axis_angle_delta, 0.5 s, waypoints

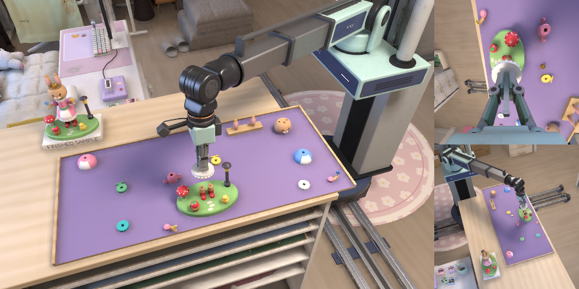R 766 440 983, 8 14 -99, -1 -99 -14, 6. Base. Camera 879 1042 1669, -17 -68 -71, -96 29 -4

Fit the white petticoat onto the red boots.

position: -0.2 0.9 -4.4; rotation: -0.85 0.52 -0.08 9.0; gripper: 0.0
